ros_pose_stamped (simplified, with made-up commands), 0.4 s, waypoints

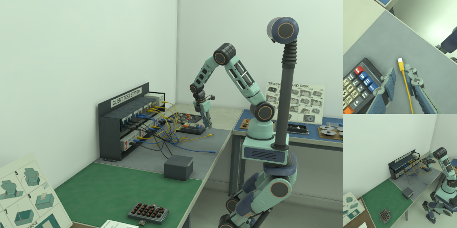R 368 -225 879, -21 -31 -93, -83 56 0, 23. Base. Camera -86 1823 1536, 31 -91 -27, -94 -33 2
pose: {position: {x: 0.3682, y: -0.2246, z: 0.8793}, orientation: {x: 0.461, y: -0.866, z: 0.089, w: 0.170}}
gripper: {position: 0.0228}
base: {forward: 0.0000, left: 0.0000, turn_left: 0.000}

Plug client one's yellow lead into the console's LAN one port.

pose: {position: {x: 0.3611, y: -0.2263, z: 0.8690}, orientation: {x: 0.444, y: -0.875, z: 0.085, w: 0.172}}
